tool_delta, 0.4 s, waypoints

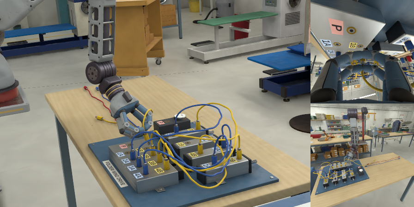R -80 575 1443, 50 72 -48, 75 -8 66, 0, tips 18 -4 131, 18 5 132, -18 7 131, -18 -7 131. Base. Camera 661, -2 31 95, 100 7 0

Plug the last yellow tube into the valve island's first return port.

R505487507t500524477i500464462m500465464r500535464 B500500500
